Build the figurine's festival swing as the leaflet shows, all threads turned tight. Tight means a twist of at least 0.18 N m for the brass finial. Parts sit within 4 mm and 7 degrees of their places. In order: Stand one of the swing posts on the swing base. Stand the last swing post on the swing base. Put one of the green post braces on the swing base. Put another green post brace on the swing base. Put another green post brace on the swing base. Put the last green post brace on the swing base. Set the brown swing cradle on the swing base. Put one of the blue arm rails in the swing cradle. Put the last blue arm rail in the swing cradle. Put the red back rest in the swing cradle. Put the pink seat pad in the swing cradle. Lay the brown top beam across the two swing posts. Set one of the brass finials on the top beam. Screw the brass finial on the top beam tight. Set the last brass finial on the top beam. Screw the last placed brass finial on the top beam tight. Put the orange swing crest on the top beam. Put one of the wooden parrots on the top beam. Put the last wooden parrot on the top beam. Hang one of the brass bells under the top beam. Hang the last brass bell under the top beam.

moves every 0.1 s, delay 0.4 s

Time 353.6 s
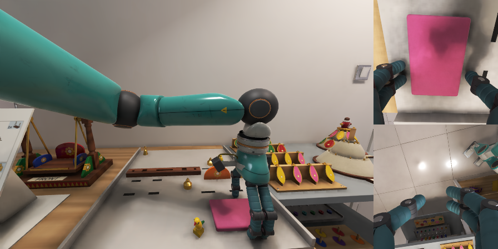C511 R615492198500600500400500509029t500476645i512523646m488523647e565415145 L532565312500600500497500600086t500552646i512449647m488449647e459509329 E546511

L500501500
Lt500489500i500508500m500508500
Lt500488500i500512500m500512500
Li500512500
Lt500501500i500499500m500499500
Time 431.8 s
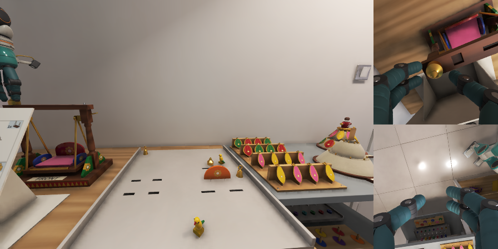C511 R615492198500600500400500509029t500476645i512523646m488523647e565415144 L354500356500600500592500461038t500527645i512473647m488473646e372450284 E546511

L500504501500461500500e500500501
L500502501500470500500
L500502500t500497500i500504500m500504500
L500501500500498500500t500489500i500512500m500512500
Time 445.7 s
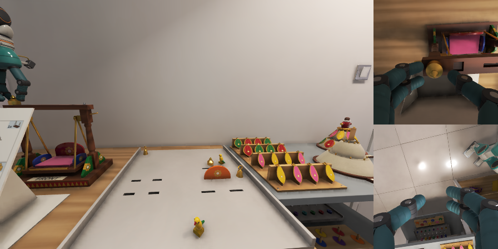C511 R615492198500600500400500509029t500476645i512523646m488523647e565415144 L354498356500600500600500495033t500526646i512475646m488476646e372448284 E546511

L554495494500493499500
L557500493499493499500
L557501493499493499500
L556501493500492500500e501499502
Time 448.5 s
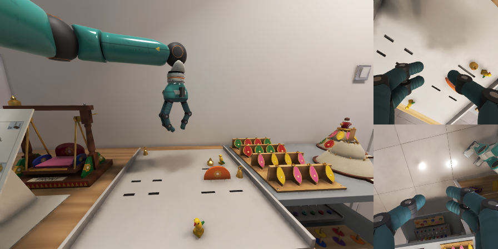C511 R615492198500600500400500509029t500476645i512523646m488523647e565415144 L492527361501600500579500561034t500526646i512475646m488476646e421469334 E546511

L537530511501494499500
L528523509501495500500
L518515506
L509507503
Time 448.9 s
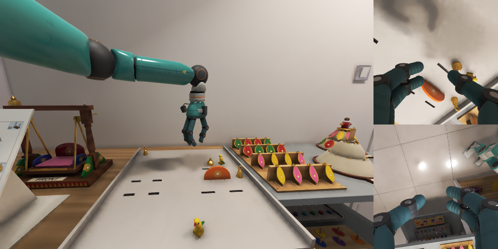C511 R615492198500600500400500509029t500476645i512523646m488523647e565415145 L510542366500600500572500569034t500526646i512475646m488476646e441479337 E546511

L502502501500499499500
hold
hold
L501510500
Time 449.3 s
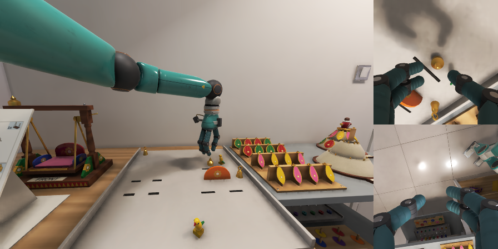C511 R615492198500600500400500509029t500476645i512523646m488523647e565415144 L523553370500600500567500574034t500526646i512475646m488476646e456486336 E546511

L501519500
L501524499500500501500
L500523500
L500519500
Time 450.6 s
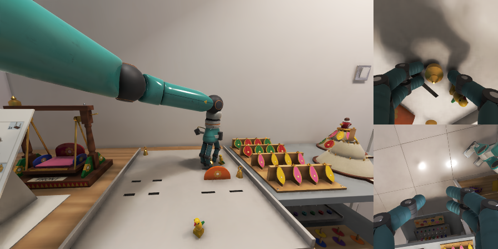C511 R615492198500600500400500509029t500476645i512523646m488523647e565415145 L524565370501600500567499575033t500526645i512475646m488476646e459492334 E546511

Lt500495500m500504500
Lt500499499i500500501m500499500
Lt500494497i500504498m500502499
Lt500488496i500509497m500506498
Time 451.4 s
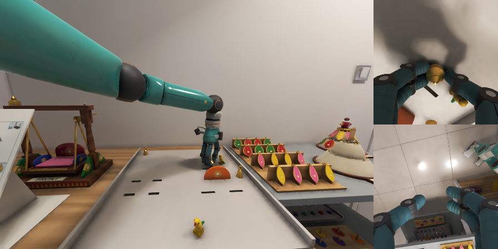C511 R615492198500600500400500509029t500476645i512523646m488523647e565415145 L524565370501600500567499575019t500519645i512483646m488483646e459492334 E546511

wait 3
L500494500
L498486500500499500500
L491480499501494500500
L481479498500487500500
L468476497500479500500
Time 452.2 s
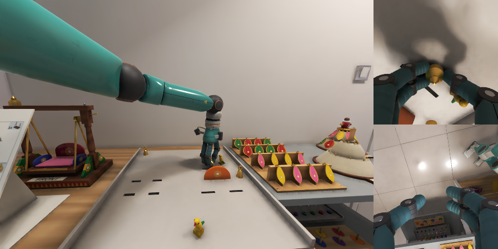C511 R615492198500600500400500509029t500476645i512523646m488523647e565415145 L524565370500600500567500575017t500518645i512484646m488484645e459492334 E546511

L459472496500472500500
L454470495499469500500
L454468495499468500500
L453469495499468500500
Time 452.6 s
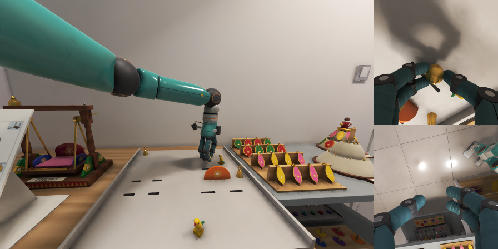C511 R615492198500600500400500509029t500476645i512523646m488523647e565415144 L520558369500600501559499581017t500518645i512484646m488484645e453488336 E546511

L453469496500467500500
L453469496500467500500
L454468495499468500500
L454469495499468500500
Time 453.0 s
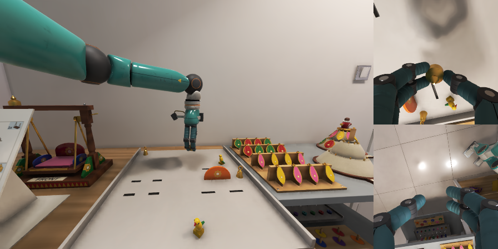C511 R615492198500600500400500509029t500476645i512523646m488523647e565415144 L501546368500600501520499598017t500518645i512484646m488484645e433480337 E546511

L453469496499467500500t500488496m500509497
L453469496499467500500
L453469495499468501500
L453469495499468501500
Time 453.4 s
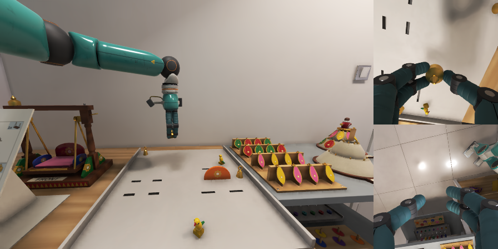C511 R615492198500600500400500509029t500476645i512523646m488523647e565415144 L481532366501600501472499596017t500518645i512484646m488484645e414469331 E546511

L454468496500468500500
L454468496500468500500
L453469495500468500500e479482470
L453469495500468500500e481485470
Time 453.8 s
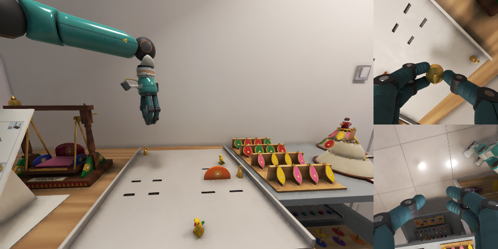C511 R615492198500600500400500509029t500476645i512523646m488523647e565415144 L461519364500600500431500572017t500518645i512484646m488485645e399457321 E546511

L454469496500468500500
L453469496499468500500
L454470496499468500500
L456476496500467501500
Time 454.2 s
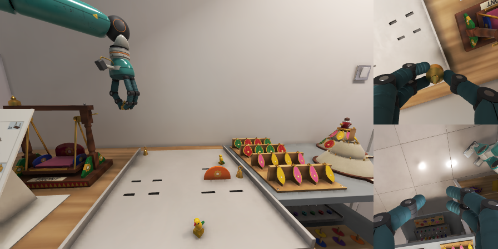C511 R615492198500600500400500508029t500476645i512523646m488523647e565415144 L441505362500600501405500532017t500518645i512484646m488485645e388447308 E546511

L461485496500467501500
L475500497500473500500
L490512499500482500500e497499495
L498511500500491501500
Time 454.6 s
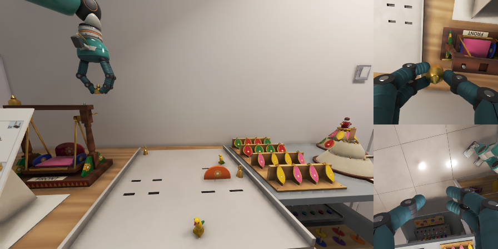C511 R615492198500600500400500509029t500476645i512523646m488523647e565415144 L421492360501600500401501484017t500518645i512484646m488485645e382441295 E546511

hold
L500501500
hold
L500501500
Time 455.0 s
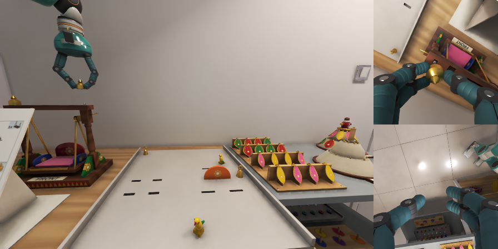C511 R615492198500600500400500509029t500476645i512523646m488523647e565415145 L409491359501600500415501447017t500518645i512484646m488485645e381438289 E546511

L500506501
L501512502499501500500
L501516502
L501516502
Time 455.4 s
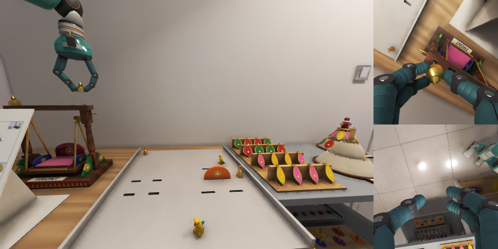C511 R615492198500600500400500509029t500476645i512523646m488523647e565415145 L409492359500600501416500445017t500518645i512484646m488485645e380438289 E546511

L500513500
L500509500
L500505500
hold
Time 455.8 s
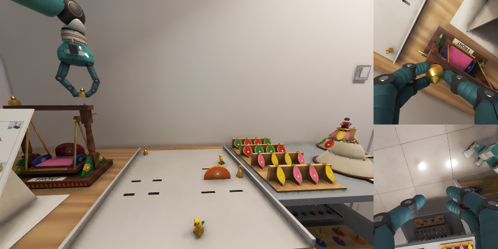C511 R615492198500600500400500509029t500476645i512523646m488523647e565415144 L409497359500600499416499446017t500518645i512484646m488485645e381438290 E546511

hold
hold
L500500500
L499502500
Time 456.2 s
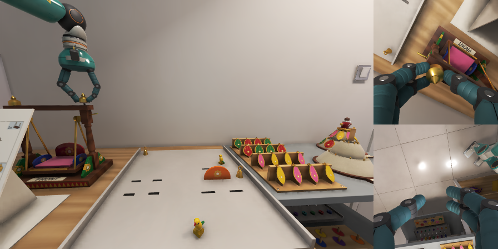C511 R615492198500600500400500509029t500476645i512523646m488523647e565415144 L410501359500600500416500446017t500518645i512484646m488485645e381438291 E546511

L499503500
L500503500
L500504500
L500504500
L500500500
hold
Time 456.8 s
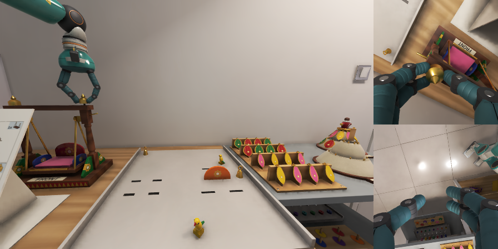C511 R615492198500600500400500509029t500476645i512523646m488523647e565415144 L409502359500600500416500446017t500518645i512484646m488485645e381438291 E546511

hold
hold
hold
hold
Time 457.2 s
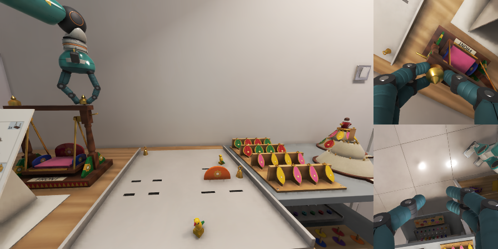C511 R615492198500600500400500509029t500476645i512523646m488523647e565415145 L409502360500600500416500446017t500518645i512484646m488485645e381438291 E546511

L500500500500525500500
L500500500500549500500t500484493i500514494m500512495
L500500500500559499500t500483493i500515494e496507501
L500500501500560499500t500482493i500516494m500513495
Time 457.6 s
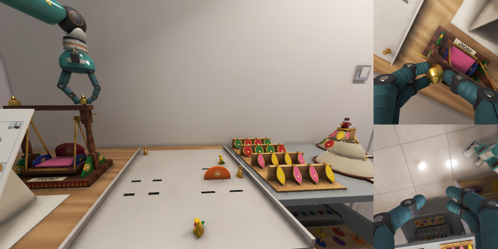C511 R615492198500600500400500509029t500476645i512523646m488523647e565415145 L409502360500600500416500446017t500518645i512484646m488485645e381438291 E546511

L500500501500560500500
L501500501500560500500t500481493e497507502
L501500501500560500500t500482493
L501500501500560500500
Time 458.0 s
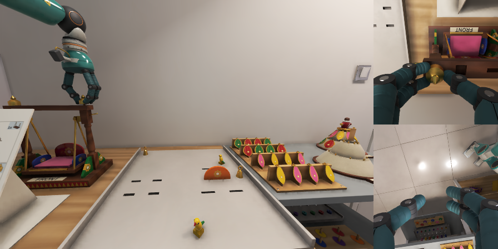C511 R615492198500600500400500509029t500476645i512523646m488523647e565415144 L409502360500600500401500511016t500518645i512484646m488485645e380440291 E546511

L501500500500560500500t500483493i500515494m500512495e498506501
L501500500500560500500t500484493
L501500500500560500500t500485494i500514495m500511496
L501500500500560500500e497506501
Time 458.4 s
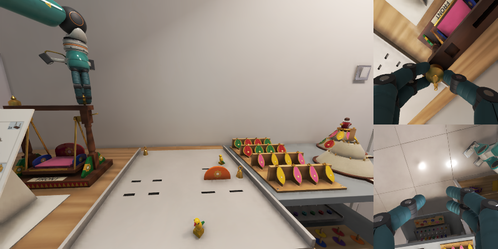C511 R615492198500600500400500509029t500476645i512523646m488523647e565415144 L410502360500600500445500583016t500518645i512484646m488485645e379443292 E546511

L501500499500560500500
L502500499500560500500t500486495
L501500499500560500500
L501500499500561500500i500513495m500510496e498506501
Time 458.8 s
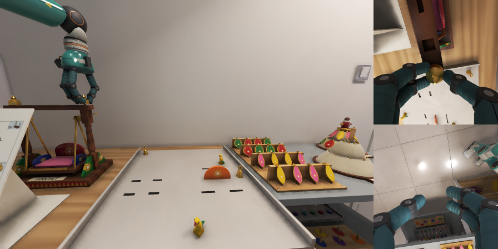C511 R615492198500600500400500509029t500476645i512523646m488523647e565415144 L410502360500600500529500596016t500518645i512484646m488485645e378444292 E546511

L501500499500560500500t500487495
L501500499499560500500
L501500499499560500500e498505501
L501500499500560500500
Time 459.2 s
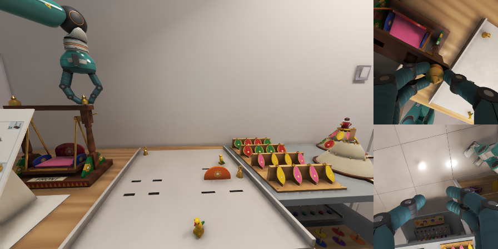C511 R615492198500600500400500509029t500476645i512523646m488523647e565415145 L410502360500600500592500539016t500518645i512484646m488485645e377446292 E546511

L501500499500560499500
L500500500500557500500t500488495
L501500500500536500500e499504501
L501500500500514500500
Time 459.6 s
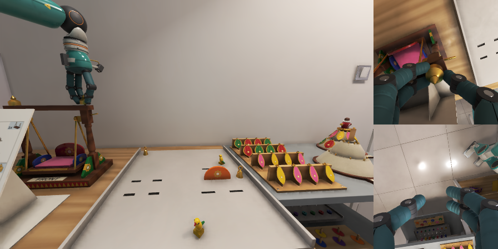C511 R614492198500600500400500509029t500476645i512523646m488523647e565415144 L410502359500600500588500453016t500518645i512484646m488485646e376449293 E546511

hold
hold
Lt500486495
L501499500
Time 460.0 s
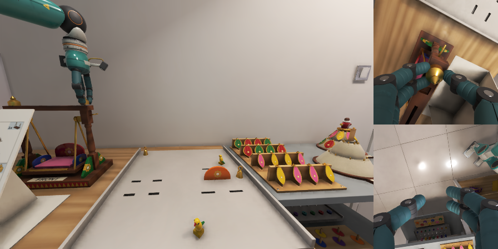C511 R615492198500600500400500509029t500476645i512523646m488523647e565415145 L410502359500600500542500409016t500518645i512484646m488485646e376450293 E546511

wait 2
Lt500493498i500507498m500506498
Lt500500499i500501500m500501500
Lt500501500i500498500m500498500
Lt500502500i500497500m500497500
Lt500503500i500496500m500496500
Lt500505500i500495500m500495500
Lm500495500
Lm500496500
hold
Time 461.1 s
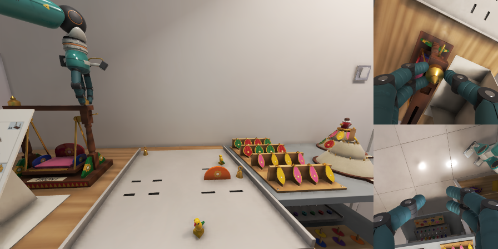C511 R615492198500600500400500509029t500476645i512523646m488523647e565415145 L410502359500600500541500409021t500520646i512482647m488482646e376450293 E546511

Lm500500501
L500500501500487500500
L500498501500464500500
L500497501500447500500
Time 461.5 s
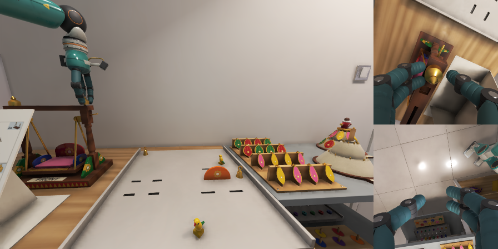C511 R615492198500600500400500509029t500476645i512523646m488523647e565415145 L410502359500600500542500409031t500525646i512477647m488477646e376450293 E546511

L501498501500442500500e501498500
L501500500500442500500
L500500501500442500500
L500500501500441500500e501497499
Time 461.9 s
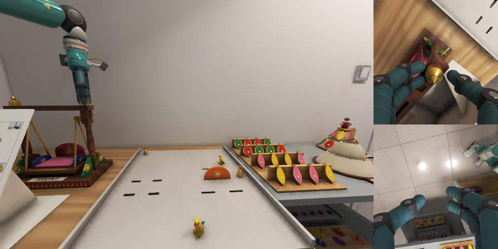C511 R615492198500600500400500509029t500476645i512523646m488523647e565415145 L410502359500600500570500428031t500525646i512477647m488477647e376450293 E546511

L500500501500441500500
L499500501500441500500
L499499501500441500500e501496499
L499500501500441500500
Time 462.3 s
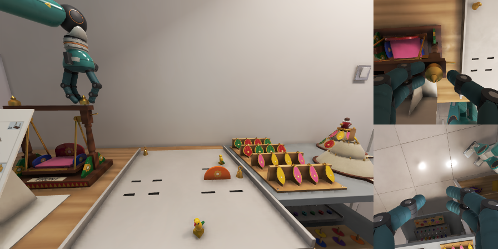C511 R615492198500600500400500509029t500476645i512523646m488523647e565415144 L410501360500600500600500506031t500525646i512477647m488477647e377448293 E546511

L499500500500441501500
L499500500500441501500e502496499
L499500500500442500500
L499500500500442500500
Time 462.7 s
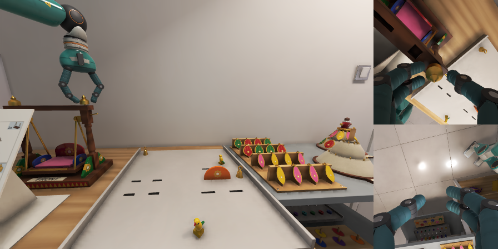C511 R614492198500600500400500509029t500476645i512523646m488523647e565415144 L410501360500600500560500580031t500525646i512477647m488477647e377446293 E546511

L499499500500441500500e501496498
L499500499500441500500
L499500499500441500500
L500501499500441500500t500495500i500505500m500506500e502495498
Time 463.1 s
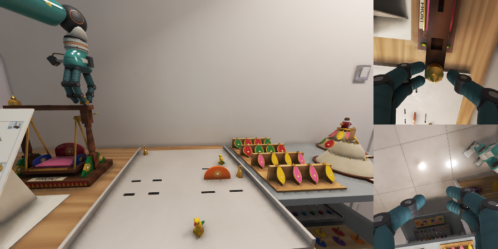C511 R615492198500600500400500509029t500476645i512523646m488523647e565415145 L410501360500600500479500598031t500525646i512477647m488477647e378444292 E546511

L500502499500441500500
L500502499500454500500t500495500i500505500m500506500
L500501500500477500500i500502500m500501500
L500501501500507500500t500494498i500505499m500506498
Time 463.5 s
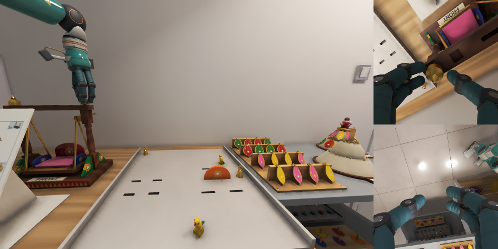C511 R615492198500600500400500509029t500476645i512523646m488523647e565415144 L409501360500600500412500547031t500525646i512477647m488477647e379442291 E546511

L500501501500536500500t500488495i500509497m500511496e497506502
L500501501500554500500t500488495
L501500501500559500500t500487495i500509496m500510496
L501500501500559500500e498507502
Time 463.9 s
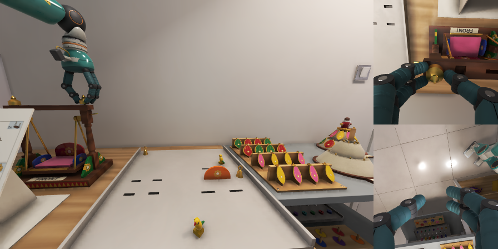C511 R615492198500600500400500509029t500476645i512523646m488523647e565415144 L409502360500600500400500498021t500520646i512482647m488482647e380440291 E546511

L501500500500560500500t500487495i500509497m500511496
L501500500500560500500t500486494i500510496
L501500500500559500500t500484493i500511496m500512495
L501500500500559500500t500483493i500512496m500513495e497507502
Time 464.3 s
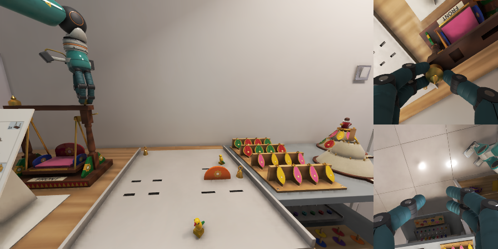C511 R615492198500600500400500509029t500476645i512523646m488523647e565415144 L409502360500600500426500567017t500518645i512484646m488484646e379442292 E546511

L501500500500560500500m500514495
L501500500500560500500
L501500500500560500500t500482492i500514495m500515494
L501500499500559500500e498506501
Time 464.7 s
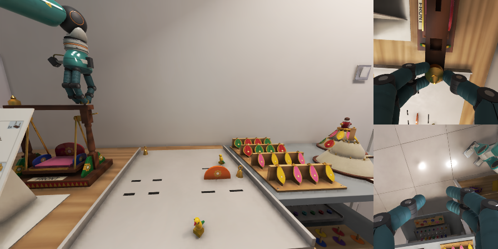C511 R615492198500600500400500509029t500476645i512523646m488523647e565415144 L410502360500600500504500600016t500517644i512484646m488484646e378444292 E546511

L501500499500559500500
L501500499500560499500
L501500499500560499500
L500500499500559500500e497506500
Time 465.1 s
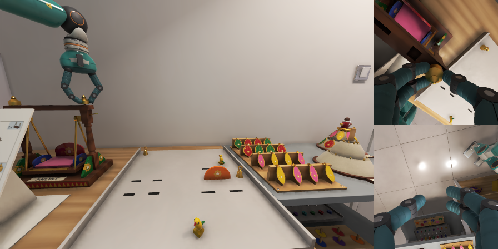C511 R615492198500600500400500509029t500476645i512523646m488523647e565415144 L410502360500600500579500561016t500517645i512484646m488484646e378446293 E546511

L500501499500559500500
L500501499500560500500
L500500499500560500500
L500500499500547500500e499505501
